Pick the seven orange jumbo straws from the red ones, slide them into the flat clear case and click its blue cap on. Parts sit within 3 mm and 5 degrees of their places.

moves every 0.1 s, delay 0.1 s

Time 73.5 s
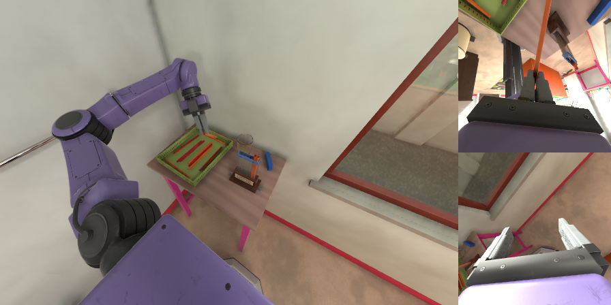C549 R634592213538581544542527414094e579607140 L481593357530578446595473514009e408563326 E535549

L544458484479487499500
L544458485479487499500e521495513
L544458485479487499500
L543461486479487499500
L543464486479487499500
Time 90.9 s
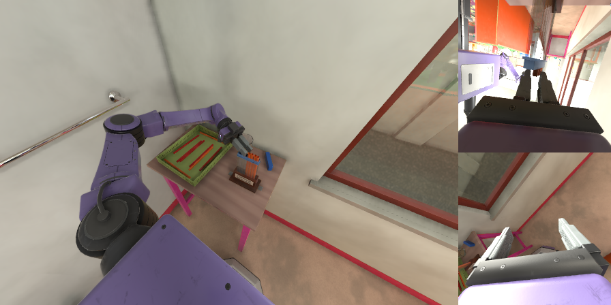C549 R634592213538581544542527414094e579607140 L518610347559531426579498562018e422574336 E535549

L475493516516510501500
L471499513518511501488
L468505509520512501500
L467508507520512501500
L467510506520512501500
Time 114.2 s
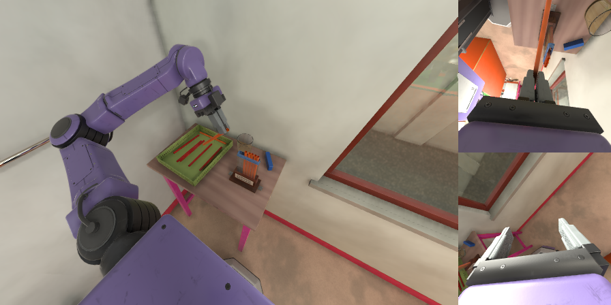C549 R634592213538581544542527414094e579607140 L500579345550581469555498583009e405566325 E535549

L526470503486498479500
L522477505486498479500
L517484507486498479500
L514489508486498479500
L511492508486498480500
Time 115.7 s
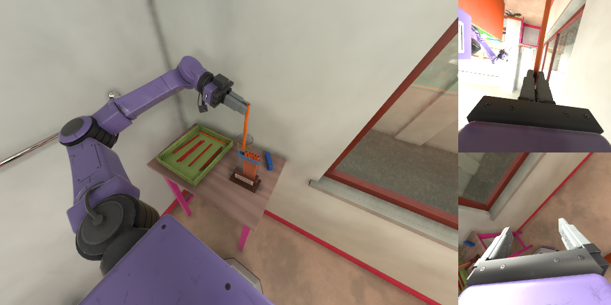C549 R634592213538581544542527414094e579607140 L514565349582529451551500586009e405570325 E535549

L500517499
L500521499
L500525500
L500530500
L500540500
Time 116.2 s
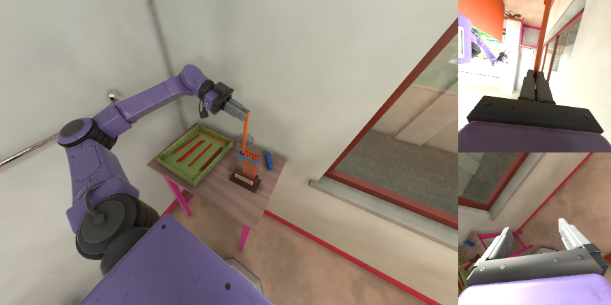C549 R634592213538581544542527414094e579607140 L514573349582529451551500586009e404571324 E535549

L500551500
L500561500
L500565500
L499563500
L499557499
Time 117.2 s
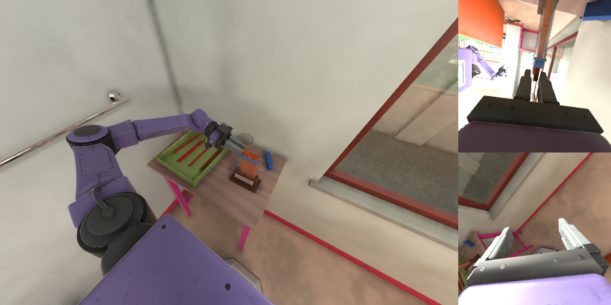C549 R634592213538581544542527414094e579607140 L514611349582528451551500586018e405576325 E535549

hold
hold
L496499503501500502500
L490499507503500504500
L483501517505501508500
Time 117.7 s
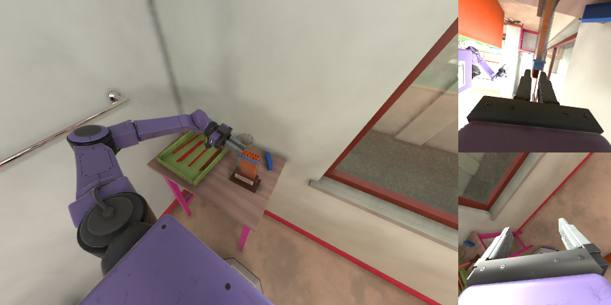C549 R634592213538581544542527414094e579607140 L513611349582530451551500586018e405576325 E535549

L478505526508501512500
L479512537510501516500
L482519545511500518488
L486523550512500519500e524500518
L487525552512500520500e528499519
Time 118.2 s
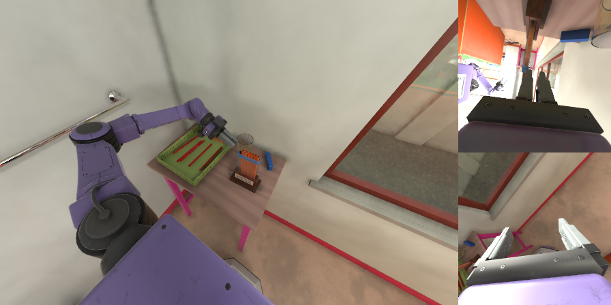C549 R634592213538581544542527414094e579607140 L505615363574551455552500585002e407575326 E535549

L489525549512501520500e530499519
L489525546512501520500
L490524542513501520500
L490524539513500520500
L490523535513500520500
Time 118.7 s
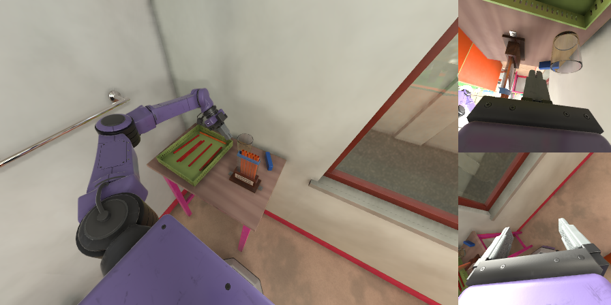C549 R634592213538581544542527414094e579607140 L500626383555577466553500585002e419574334 E535549

L490523532513500520500
L491522530513501520500
L491522528513501520500
L491521528513501520500
L491521527513500520500
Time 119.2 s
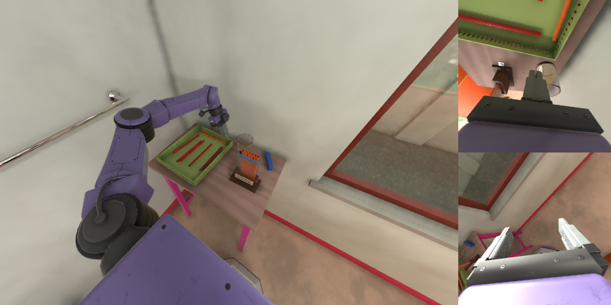C549 R634592213538581544542527414094e579607140 L496636397527595483554500584002e432571339 E535549

L491521527513500520500
L491521527512501520500
L492522525512501518500
L493524521511501516500
L495523514508500512500
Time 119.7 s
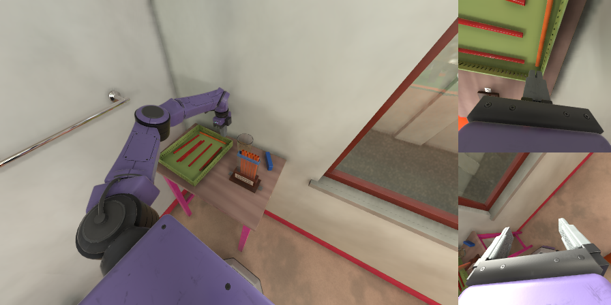C549 R634592213538581544542527414094e579607140 L492645408500600500555500584002e444572342 E535549

L497521507505500508500
L499513502503500504500
hold
hold
L500500500
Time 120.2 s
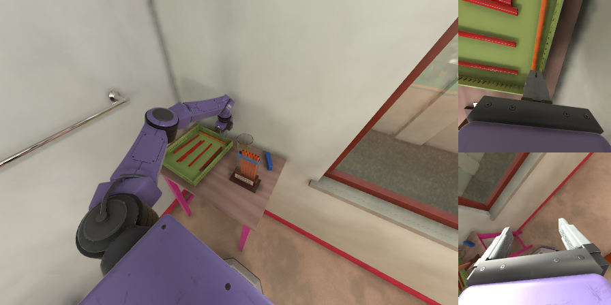C549 R634592213538581544542527414094e579607140 L491651410492600505555500584002e448574342 E535549

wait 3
L499500499500500501500
L499500499501499503500
L498501498503499506500
L497504498505499508500
L497513498505499507500
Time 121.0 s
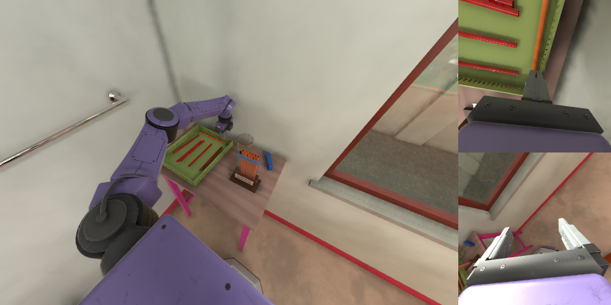C549 R634592213538581544542527414094e579607140 L491651410488599507554501584002e448573342 E535549

L498522498
L499523499
L499518500
L500509500
hold
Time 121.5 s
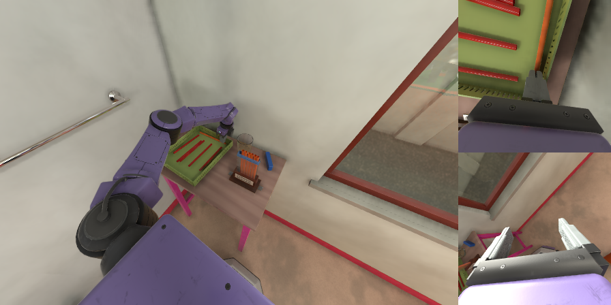C549 R634592213538581544542527414094e579607140 L490658409483598510553500585002e450576342 E535549

L498502497
L496502495
L495502493
L494501492
L495501493
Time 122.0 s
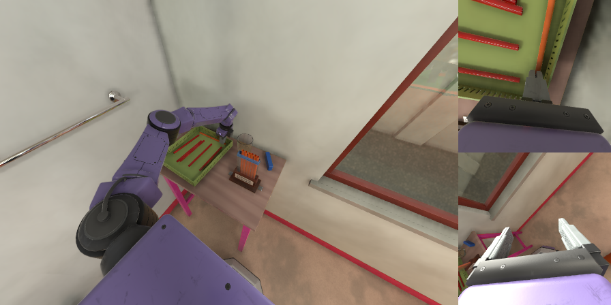C549 R634592213538581544542527414094e579607140 L489659408484598511553500585002e448576342 E535549

L497501496
L499498499
L500495500
L501495502
L503496503
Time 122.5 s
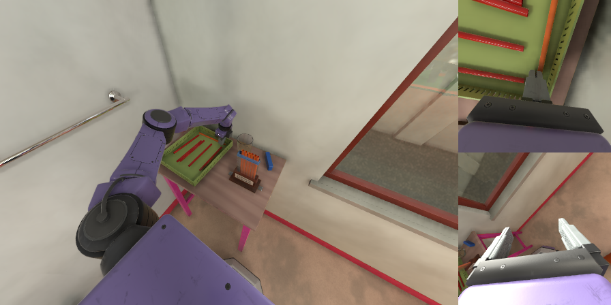C549 R634592213538581544542527414094e579607140 L488658406484598510553500585002e445575342 E535549

L504498503
L505499503500500500511
L503499503
hold
hold
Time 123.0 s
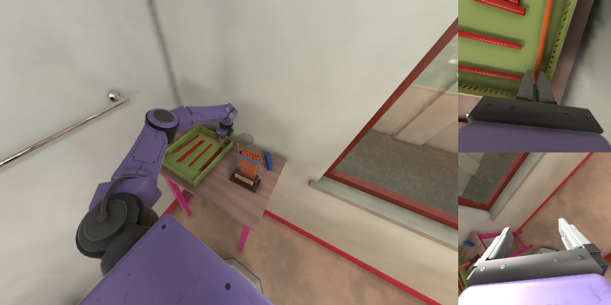C549 R634592213538581544542527414094e579607140 L490657408484598510553500585013e447575342 E535549

hold
hold
L500501501501500500500
L500502501502500500500
L500505501503500499500
L500507501504500499500
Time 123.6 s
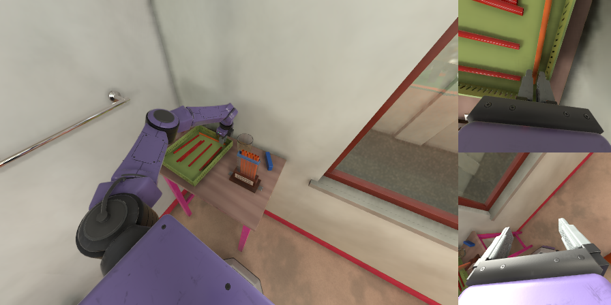C549 R634592213538581544542527414094e579607140 L490657408484598512553499585013e447575342 E535549

L500509501
L500509501
L500507500
hold
hold
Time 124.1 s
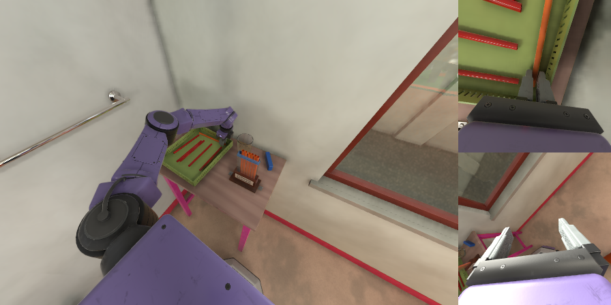C549 R634592213538581544542527414094e579607140 L490661408484598515553496585013e447577342 E535549

hold
L500500500500500500496
hold
hold
hold
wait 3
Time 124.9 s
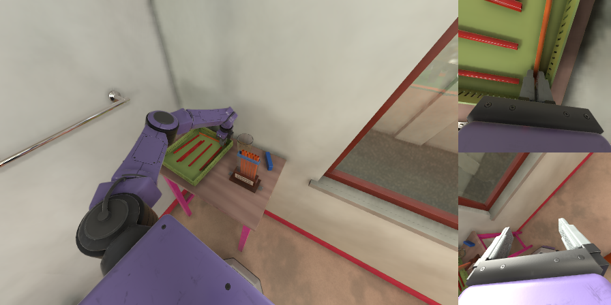C549 R634592213538581544542527414094e579607140 L490661408484598515553496585009e447577342 E535549

hold
L500494500
L500486500500499499500
L501471499499499497500
L502459496499498495500
L505448490498497491500
L507445483497495486500
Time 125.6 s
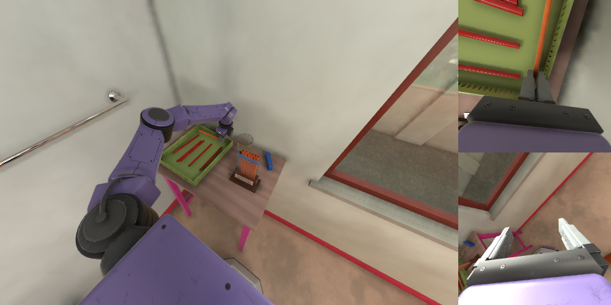C549 R634592213538581544542527414094e579607140 L490651408488598514552494585009e441571341 E535549

L510447478495494482500
L512451474495493480500
L512455473495493479500
L512456473495493478500
L512456473494493478500
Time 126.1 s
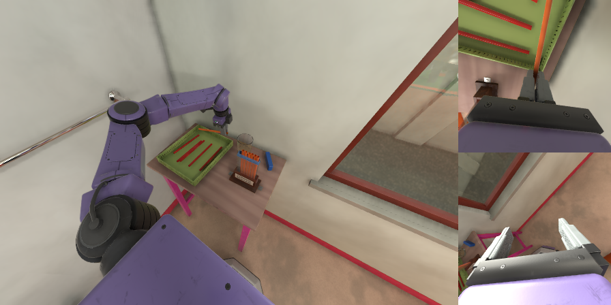C549 R634592213538581544542527414094e579607140 L495629398513599508541487590009e424566336 E535549

L513455473494493478500
L513456473494493478500
L513455473495493478500
L512455473495493478500
L512454473495493478500
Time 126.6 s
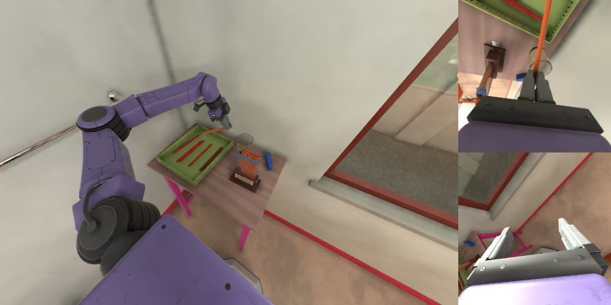C549 R634592213538581544542527414094e579607140 L500610387543590504526483595009e411567329 E535549

L512454474494493478500
L512454474494493479500
L511454474494493479500
L511454474495493478500
L511454474495493478500
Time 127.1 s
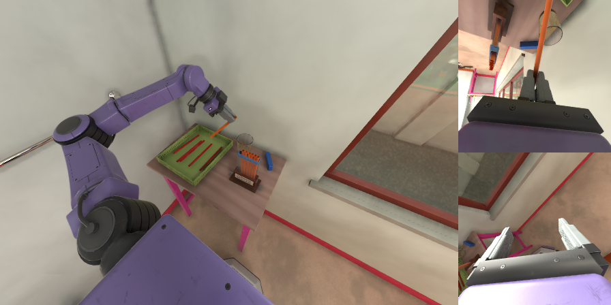C549 R634592213538581544542527414094e579607140 L505591375569573504511484598009e401569322 E535549

L510454474495493478500
L510456474495493478500
L509460473495493478500
L508465471495493478500
L507471470495493479500
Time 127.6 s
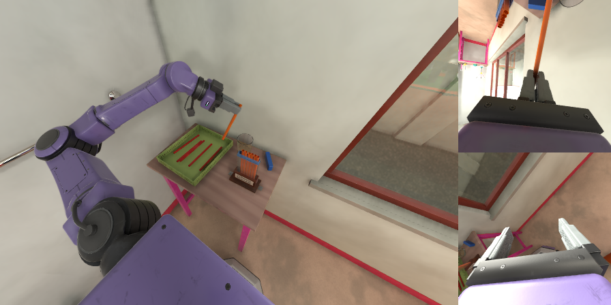C549 R634592213538581544542527414094e579607140 L509572364588548508496490599009e394572314 E535549

L506479470495493480500
L505486471496494482500e484508476
L503493477497496486500e488507479
L501497483498497490500
L501499491
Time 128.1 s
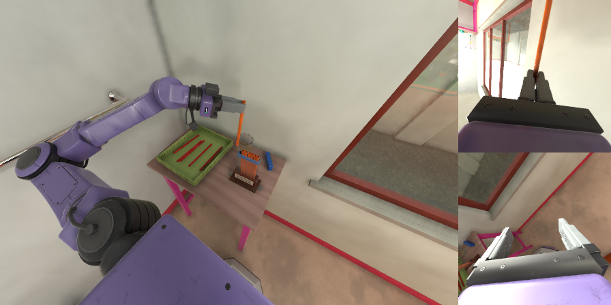C549 R634592213538581544542527414094e579607140 L511565352596524515485499599009e388576305 E535549

hold
hold
hold
L500505500
L500511500
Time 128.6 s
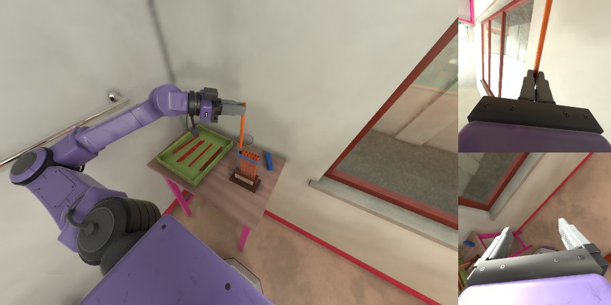C549 R634592213538581544542527414094e579607140 L511565351597521515484500599009e388577303 E535549

L500517500500500499500
L500521500
L500525500
L500529500
L500539500
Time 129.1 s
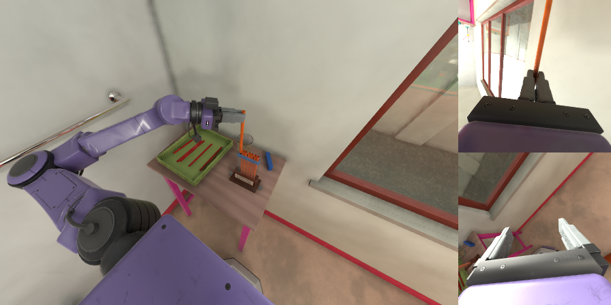C549 R634592213538581544542527414094e579607140 L511574351597520515484500599009e387579301 E535549

L500550500
L500560500
L499565500
L499564500
L499558500
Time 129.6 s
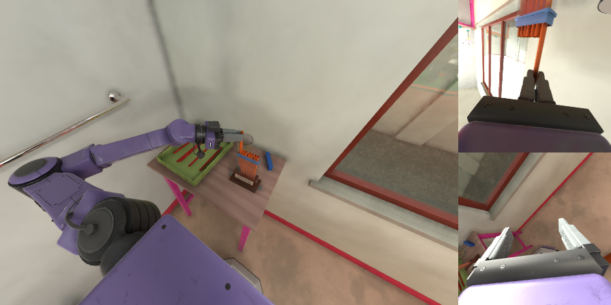C549 R634592213538581544542527414094e579607140 L511598351597520515484500599009e386583299 E535549

L500545500
L500531500500500501509e502505503
L500517500
hold
hold
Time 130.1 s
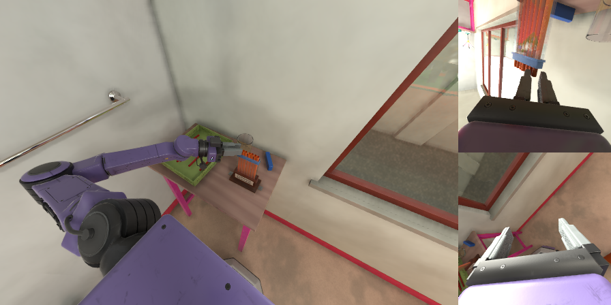C549 R634592213538581544542527414094e579607140 L511611351597520516484500599018e387586300 E535549

hold
hold
L498496500501502501500
L495490499503504503500
L492482498506507507500
L492477498509509510500
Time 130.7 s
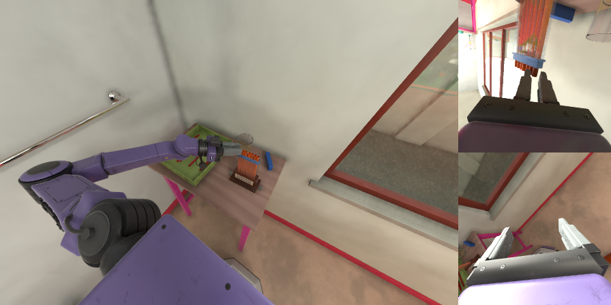C549 R634592213538581544542527414094e579607140 L511610351597521514486499599018e387585300 E535549

L501479501511511513500
L513485506512512515500
L526492511512513516500
L533497514513514516530
L537500516513514516500
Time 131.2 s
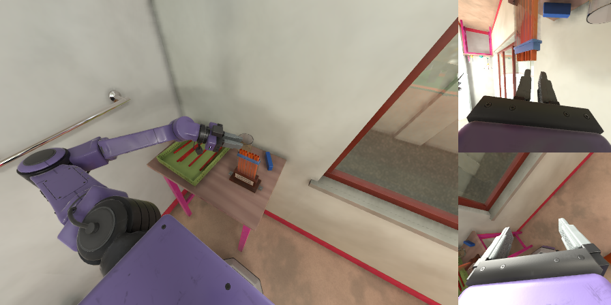C549 R634592213538581544542527414094e579607140 L514603353592540502506481598018e393576312 E535549

L537500516513514515500
L536500515513513515500
L536500515513513515500
L536500516514513516500
L536500517514514516500
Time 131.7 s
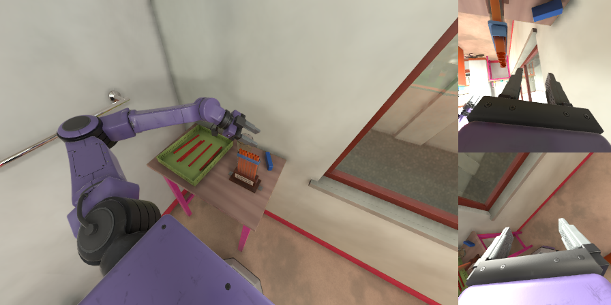C549 R634592213538581544542527414094e579607140 L530603359580560494532467589048e412565330 E535549

L535501517513514516500
L534501516513514516500
L532503515513513515500
L530505514514513515500
L525509513513513515500
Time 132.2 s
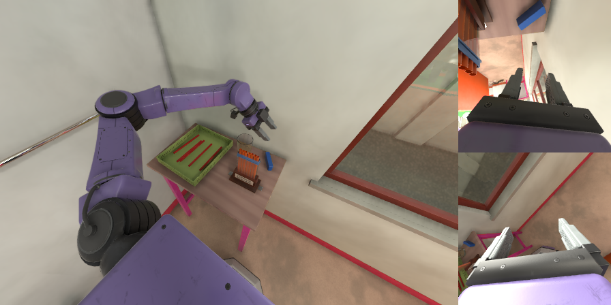C549 R634592213538581544542527414094e579607140 L544603366562578492557462572048e435556338 E535549

L522512512513513516500
L517517511513513516500
L514521510514514516500
L510525508514514515500
L506529506514514515500
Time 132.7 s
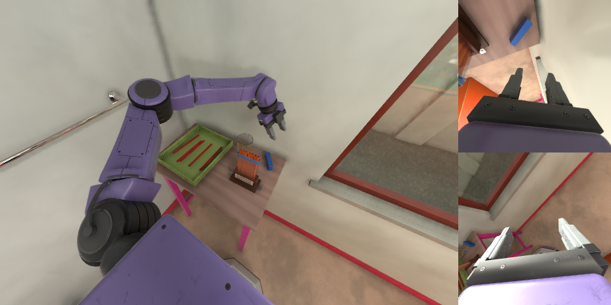C549 R634592213538581544542527414094e579607140 L552609370543590498577465554048e452552339 E535549

L502532505513513515500
L499535503513513516500
L497537503513514516500
L496538503513514516500
L496538503513514515500
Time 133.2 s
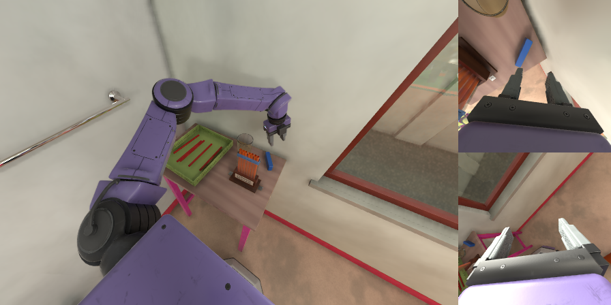C549 R634592213538581544542527414094e579607140 L554623372522597509592476530048e465551337 E535549

L497537502513513515500
L497535502513513514500
L497532502512512513500
L497525502509509511500
L498517502506506507500
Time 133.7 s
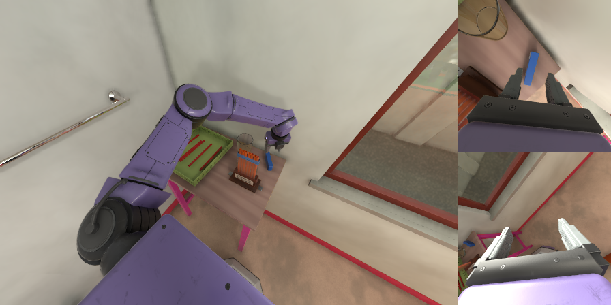C549 R634592213538581544542527414094e579607140 L552640374503596527600495506048e477555335 E535549

L499509501503503504500
hold
hold
hold
L501506500
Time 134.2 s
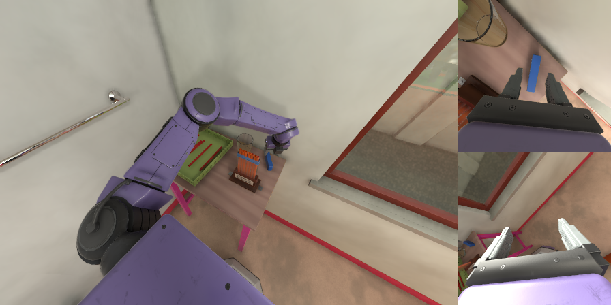C549 R634592213538581544542527414094e579607140 L552643374499595530600500502048e480556334 E535549

L501514500500501500492
L500528501
L500537501500501500489
L500538501
L500529500
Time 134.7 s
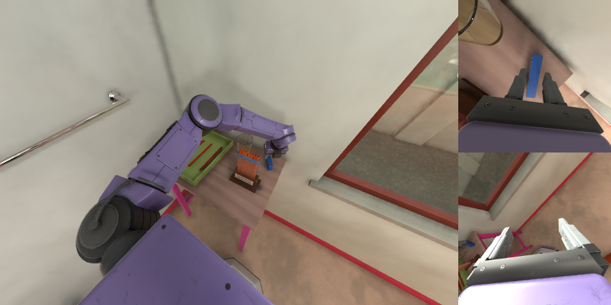C549 R634592213538581544542527414094e579607140 L552654374499595530600500501035e482562334 E535549

L500516500
hold
hold
hold
hold
L500500500500500500465
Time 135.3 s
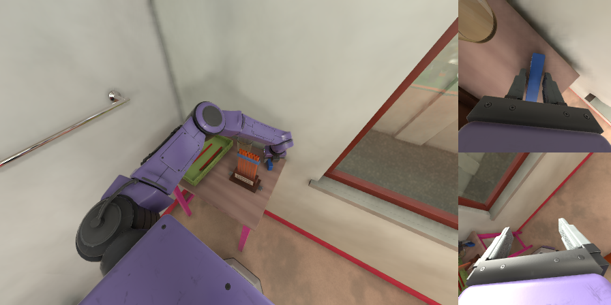C549 R634592213538581544542527414094e579607140 L552658374499595530600500501035e483565335 E535549

hold
hold
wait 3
L500493500
L500484500
L499468501500496500500
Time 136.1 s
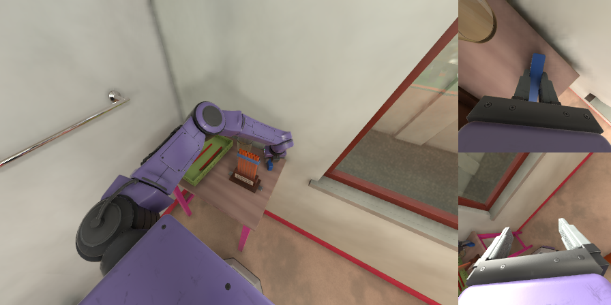C549 R634592213538581544542527414094e579607140 L552657374499595530600500501021e482564334 E535549

L499453500500492500500
L499440500500486500500
L499432499500482500500
L498429499500480500500
L498429499500478501500
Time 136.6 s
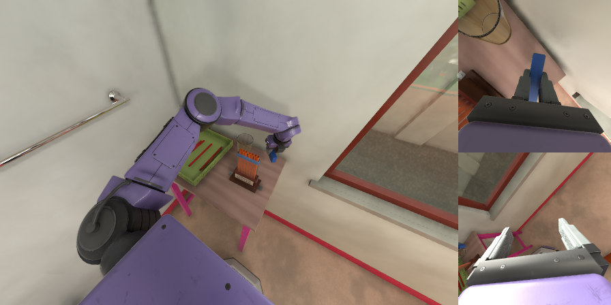C549 R634592213538581544542527414094e579607140 L552635374495595530599500517021e480551332 E535549

L494430496500477501500
L490434492499476501500
L483441486499476500500
L476451481499475500500
L467464473500475500500
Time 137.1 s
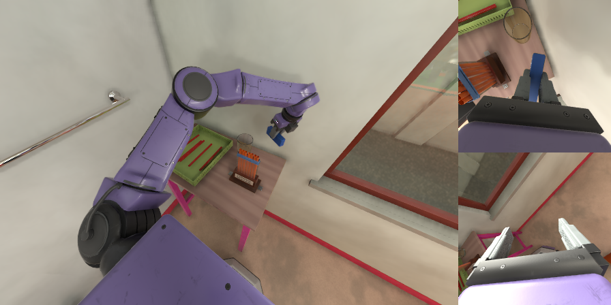C549 R634592213538581544542527414094e579607140 L548607371485595526587500549021e478538327 E535549

L458476466500475501500
L451489459499476501500
L446498456499476501500
L447505456499478501500
L451509460499480501500e459490497
